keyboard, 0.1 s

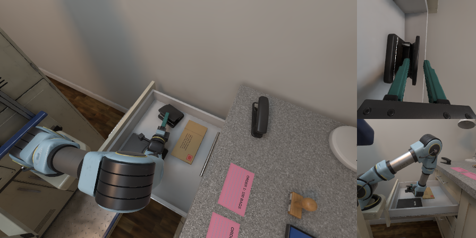R -29 733 415, 21 23 95, 16 -97 20, 30. Camera 805, 4 87 48, 100 -4 0

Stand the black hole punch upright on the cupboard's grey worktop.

> d2 f2 w7 x2
